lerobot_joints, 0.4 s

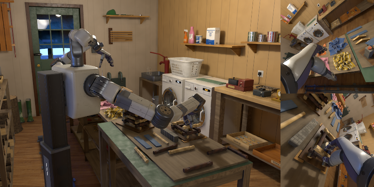R joints 52 46 -42 66 90 -71 -75, 648 -340 101, 22 -5 -97, 26 97 0, 13, tips 15 32 124, 24 60 126, 6 60 126, -10 43 56, -22 42 51. L joints 107 76 -68 110 -94 93 -147, 480 380 436, 0 0 -100, -100 0 0, 96, tips 15 12 123, 21 -106 124, 4 -106 125, -13 -107 122, -28 -104 102. Torso joints 753. Base. Camera -593 -1330 685, 62 75 -23, 77 -64 0
{"right_j1.pos": 52.0, "right_j2.pos": 45.9, "right_j3.pos": -42.0, "right_j4.pos": 66.1, "right_j5.pos": 90.4, "right_j6.pos": -70.9, "right_j7.pos": -75.4, "right_grip.pos": 14, "right_thumb_x.pos": 15.3, "right_thumb_y.pos": 31.9, "right_thumb_z.pos": 124.3, "right_index_x.pos": 24.0, "right_index_y.pos": 59.9, "right_index_z.pos": 125.7, "right_middle_x.pos": 6.2, "right_middle_y.pos": 60.1, "right_middle_z.pos": 125.5, "right_ring_x.pos": -9.9, "right_ring_y.pos": 42.7, "right_ring_z.pos": 55.7, "right_little_x.pos": -22.0, "right_little_y.pos": 41.9, "right_little_z.pos": 51.0, "left_j1.pos": 106.5, "left_j2.pos": 76.3, "left_j3.pos": -68.3, "left_j4.pos": 110.1, "left_j5.pos": -93.8, "left_j6.pos": 93.3, "left_j7.pos": -147.2, "left_grip.pos": 100, "left_thumb_x.pos": 15.1, "left_thumb_y.pos": 12.0, "left_thumb_z.pos": 123.1, "left_index_x.pos": 21.1, "left_index_y.pos": -105.6, "left_index_z.pos": 124.2, "left_middle_x.pos": 4.0, "left_middle_y.pos": -106.2, "left_middle_z.pos": 125.3, "left_ring_x.pos": -12.6, "left_ring_y.pos": -106.9, "left_ring_z.pos": 121.5, "left_little_x.pos": -28.2, "left_little_y.pos": -104.4, "left_little_z.pos": 102.2, "t1.pos": 753.5, "forward.pos": 0.0, "left.pos": 0.0, "turn_left.pos": 0.0}

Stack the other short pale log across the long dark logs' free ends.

{"right_j1.pos": 50.8, "right_j2.pos": 45.0, "right_j3.pos": -40.9, "right_j4.pos": 63.2, "right_j5.pos": 92.6, "right_j6.pos": -70.8, "right_j7.pos": -78.8, "right_grip.pos": 0, "right_thumb_x.pos": 16.3, "right_thumb_y.pos": 45.9, "right_thumb_z.pos": 119.7, "right_index_x.pos": 22.7, "right_index_y.pos": 52.4, "right_index_z.pos": 123.4, "right_middle_x.pos": 6.0, "right_middle_y.pos": 53.1, "right_middle_z.pos": 122.7, "right_ring_x.pos": -10.2, "right_ring_y.pos": 42.1, "right_ring_z.pos": 55.9, "right_little_x.pos": -21.4, "right_little_y.pos": 41.5, "right_little_z.pos": 51.0, "left_j1.pos": 106.5, "left_j2.pos": 76.4, "left_j3.pos": -68.3, "left_j4.pos": 110.1, "left_j5.pos": -93.8, "left_j6.pos": 93.3, "left_j7.pos": -147.2, "left_grip.pos": 100, "left_thumb_x.pos": 15.0, "left_thumb_y.pos": 12.0, "left_thumb_z.pos": 123.1, "left_index_x.pos": 21.1, "left_index_y.pos": -105.6, "left_index_z.pos": 124.2, "left_middle_x.pos": 4.0, "left_middle_y.pos": -106.2, "left_middle_z.pos": 125.3, "left_ring_x.pos": -12.6, "left_ring_y.pos": -106.9, "left_ring_z.pos": 121.5, "left_little_x.pos": -28.2, "left_little_y.pos": -104.4, "left_little_z.pos": 102.2, "t1.pos": 753.5, "forward.pos": 0.0, "left.pos": 0.1, "turn_left.pos": 0.0}
